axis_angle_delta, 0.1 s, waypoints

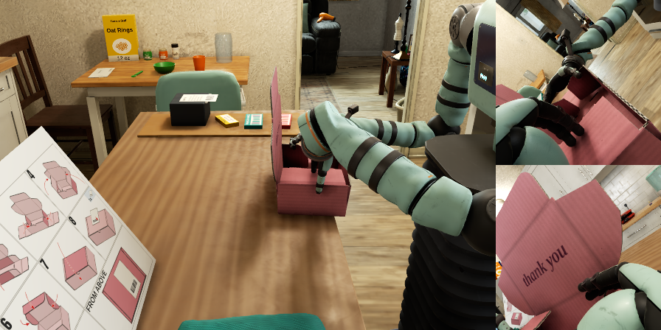R 436 -89 936, 6 100 -1, 99 -5 12, 81, tips 14 -6 103, 18 89 104, 3 90 105. L 448 89 939, 4 -18 -98, 8 98 -18, 54, tips 12 -6 104, 18 -74 105, 4 -72 105. Base. Camera 565 925 1363, 3 -90 -42, -100 -2 -2

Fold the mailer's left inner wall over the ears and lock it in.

right position: 0.1 -0.1 -0.7; rotation: 0.34 0.93 0.12 2.2; thumb: -0.3 0.1 0.0; index: 0.0 0.0 0.0; middle: -1.1 0.0 -0.1
left position: 0.0 0.1 -3.5; rotation: 0.44 -0.90 0.07 12.9; gripper: 4.3; thumb: 0.1 -0.8 0.0; index: -0.1 0.5 0.0; middle: 0.0 0.1 0.0
base: 0.0 0.0 0.0
